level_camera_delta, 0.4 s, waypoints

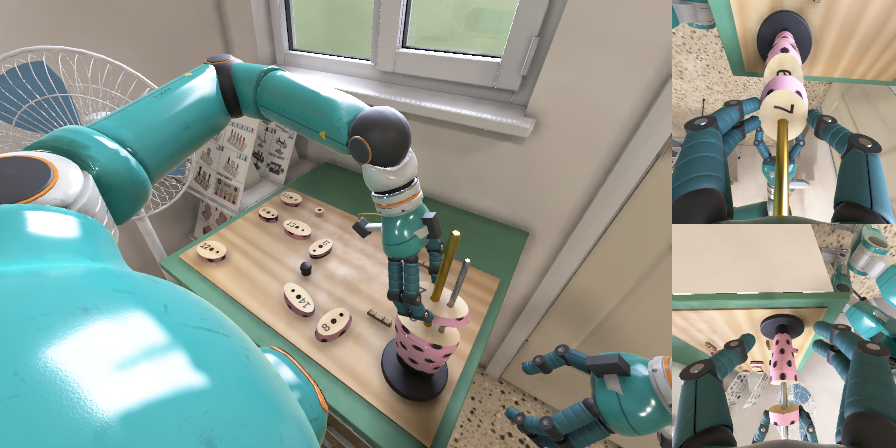R 261 442 177, -46 83 31, -56 0 -83, 64, tips 0 -41 145, 12 40 147, -12 40 147. L 131 354 276, 35 91 -24, 58 -1 81, 49, tips 0 33 145, 12 -33 146, -12 -34 146. Base. Camera 564, -1 63 78, 100 1 0

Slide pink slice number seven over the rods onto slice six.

R500500500500500500501m500500500 L500545499500500500499t500501500i500499500m500499500 B500500500
